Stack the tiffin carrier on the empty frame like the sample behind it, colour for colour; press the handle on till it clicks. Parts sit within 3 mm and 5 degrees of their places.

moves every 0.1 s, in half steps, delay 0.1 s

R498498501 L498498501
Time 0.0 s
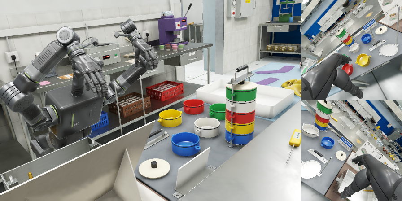C521 R441568469500600500573500432096t515488623i521606624m504606625r487607622l472604602e362568470 L484568560500600500427500568096t515512623i521394624m504394625r487393622l472396602e488574629

R495492503 L495492503
R495478505e501488502 L493480504498500499500e498484501
R492460506499500498500e498472506 L492462506499500498500e495468505
R490446507e493454510 L490448507e492454506
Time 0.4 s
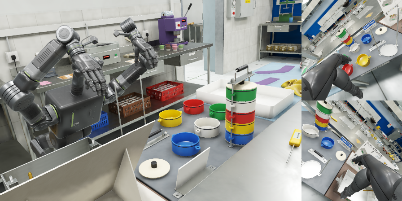C521 R440564469501600500573500432096t515488623i521606624m504606625r487607622l472604602e362564471 L484564561500600499427501568096t515512623i521394624m504394625r487393622l472396602e487571630

R492444506e494450513 L492444506499500498500e494454498
R496438501498500499500e499444518 L496438501e494452492
R500444500e497446518 L501444498e494454492
R500452500e494450515 L501452498e495456496
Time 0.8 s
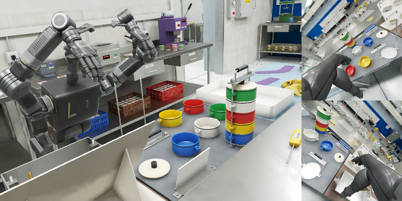C521 R439552470501600499573498432096t515488623i521606624m504606625r487607622l472604602e361553475 L483553561501600499427502568096t515512623i521394624m504394625r487393622l472396602e485561629

R498452499e494450515 L498452499e494456498
R498452499e496450515 L498452501e494458498
R498456499e494452515 L498454501e494460500
R498458499e496454513 L498458499e494462498
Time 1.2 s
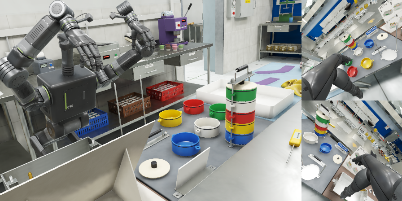C521 R439543470501600499573498432096t515488623i521606624m504606625r487607622l472604602e359543478 L483543562501600499427502568096t515512623i521394624m504394625r487393622l472396602e484552630

R499458498e496454513 L499458498e493462496
R501456498e498454516 L501456498e493462496
R500462500e496458513 L500460500e494464498
R500462500502500501500e499458512 L500460500e494464498
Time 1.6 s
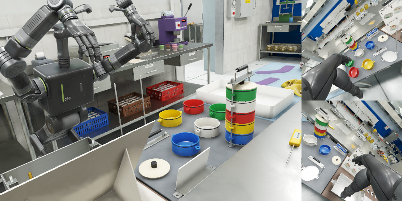C521 R440535470501600499573498432096t515488623i521606624m504606625r487607622l472604602e358534481 L483535561501600499427502568096t515512623i521394624m504394625r487393622l472396602e482544629

R499460498e500454515 L501458498502500501500e493460496
R501458496e500454515 L501458496e491460495
R501464496e499458512 L501464496e494464498
R501474496500500500500e498464508 L501472496e495470503
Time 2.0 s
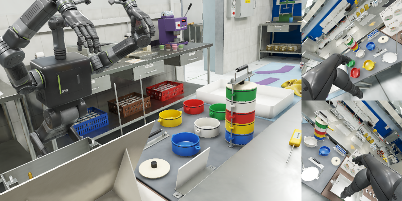C521 R440528470501600500573499432096t515488623i521606624m504606625r487607622l472604602e358527483 L484529561501600500427501568096t515512623i521394624m504394625r487393622l472396602e481538629

R501488496e499478504 L501484496499500502500e499480502
L501496498
hold
R498496499500500500500
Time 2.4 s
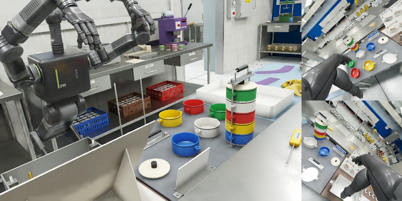C521 R441526469500600500573500432096t515488623i521606624m504606625r487607622l472604602e357522484 L484527560500600500427500568096t515512623i521394624m504394625r487393622l472396602e480534629

hold
hold
hold
B506502502
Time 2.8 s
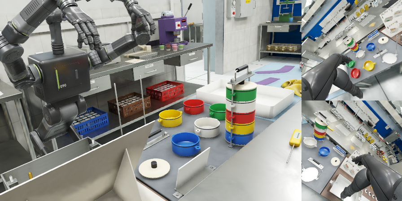C521 R441526469500600500573500432096t515488623i521606624m504606625r487607622l472604602e358522484 L484526560500600500427500568096t515512623i521394624m504394625r487393622l472396602e480534629

B516506505
B529511509
B540516512
B548519515
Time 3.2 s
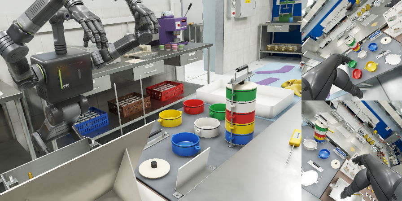C521 R454526467501600500575499434096t515488623i521606624m504606625r487607622l472604602e372522479 L495526559500600500425501566096t515512623i521394624m504394625r487393622l472396602e491534628

B552520516
B553521517
B551520516
B544517514
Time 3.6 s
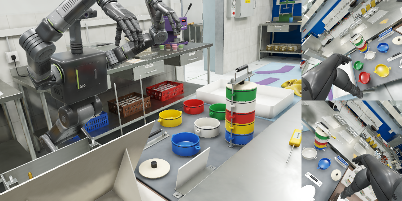C521 R481527463500600500578500437096t515488623i521606624m504606625r487607622l472604602e393522473 L518527557500600500422500563096t515512623i521394624m504394625r487393622l472396602e507534626

B537514512
B526510508
B514505504
hold
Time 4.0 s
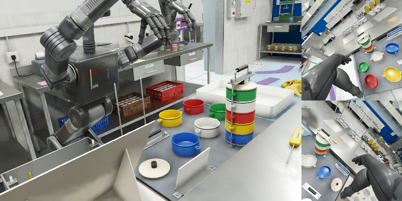C521 R500526461500600500579500439096t515488623i521606624m504606625r487607622l472604602e413522468 L534527556499600500420500561096t515512623i521394624m504394625r487393622l472396602e522534625

L490494499501500498500
hold
hold
hold
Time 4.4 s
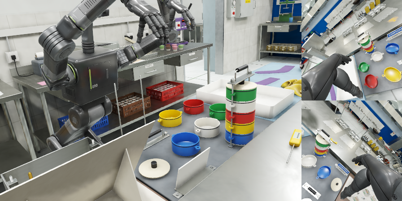C521 R498525462501600500580500439096t515488623i521606624m504606625r487607622l472604602e414522468 L532526557501600500420501561096t515512623i521394624m504394625r487393622l472396602e522534625

hold
hold
hold
R493496502
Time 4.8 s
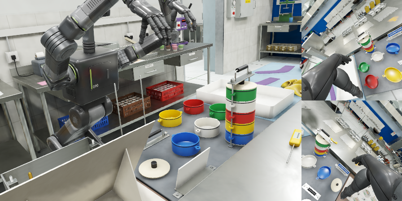C521 R500526461500600500580500439096t515488623i521606624m504606625r487607622l472604602e415522468 L534526556500600500420500561096t515512623i521394624m504394625r487393622l472396602e523534625

hold
hold
Rt500499500i500502500
Rt500493497i500508496m500504498r500502499
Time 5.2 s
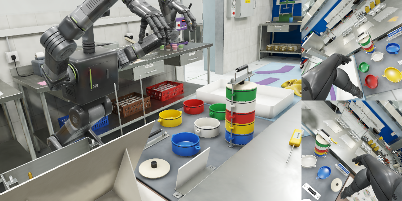C521 R499526461500600500579500439096t515488623i521606624m504606625r487607622l472604602e415522468 L534526556500600500420500560096t515512623i521394624m504394625r487393622l472396602e523534625

Rt500485492i500515492m500513493r500509495l500505497
Rt501480487i500520487m500516489r500517489l499509494
Rt500483486i500519485m500515488r500518487l498516486
Rm500511491r500511491l498516485
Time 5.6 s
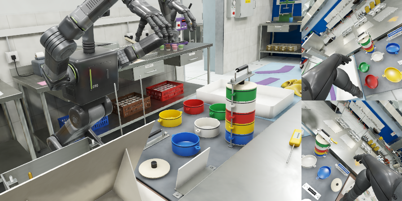C521 R499526461500600500580500439096t516469612i521625613m504622615r487623612l471613596e415522468 L534526556500600500420500560096t515512623i521394624m504394625r487393622l472396602e523534625

Rm500508494r500508493
hold
Rm500502498l499503497
Lt500501500i500498500
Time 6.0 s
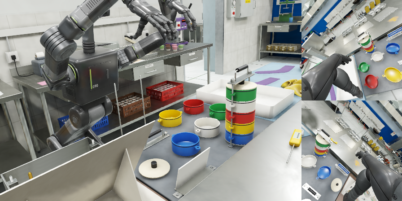C521 R499526461500600500580500439096t515464606i521630607m504630608r487630605l470624585e415522468 L534526556500600500420500561096t515512623i521394624m504394625r487393622l472396602e523534625

Lt500507497i500492496m500495498r500498499
Lt498514492i500486492m500487492r500491495l500495497
Lt500519488i500481487m500484489r500488492l499491494
Lt500517488i500481486m500485489r500480486l498484486
Lt501511490i500489490r500486489l498484485
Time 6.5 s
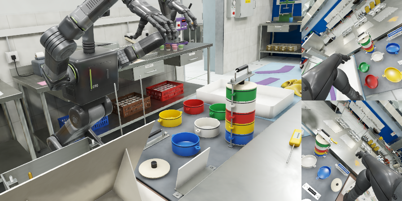C521 R499526461500600500580500439096t515464606i521630607m504630608r487630605l469624585e415522468 L534526556500600500420500561096t515529614i521379616m504380616r487383615l471390598e523534625

Li500494494m500492494r500491492
Li500498497r500496496
Lm500497497l499497497
R484502489 L495510488501506498500t500495505i500506505m500506505r500504504l502505505e501504502
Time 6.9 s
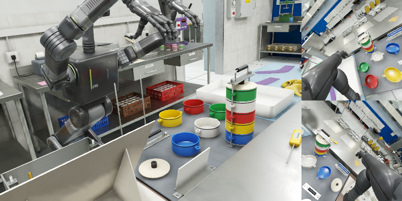C521 R499526461500600500579500439096t515464606i521630607m504630608r487630605l469624585e415522468 L534526556500600500420500561096t515536606i521371607m504370609r487370605l470376585e523534625

R462508473 L491532464501516498500t500490509i500507507m500506505r500510509e500502506
R439518452 L488554440501528496500t500491507i500505504m500506504r500505504l502505506e502508507
R422524437 L486568423502534494500t500497502i500506504m500506504r500505504e508518494
R415526433 L485574419500538494500
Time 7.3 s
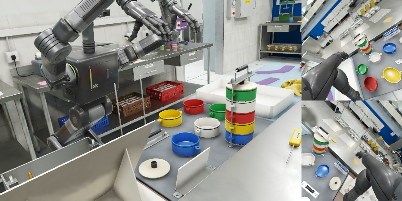C521 R492529455500600500579500439096t515464606i521630607m504630608r487630605l469624585e405526461 L533534548502600501429501570096t515528614i521377613m504376614r487377611l472383592e523536625

R415526433 L484578417500540494500t500500499
R415528433 L486578417500540494500t500499501
R417526433 L487576420500538494500t500498501
R425522442 L487576420500538494500t500499501
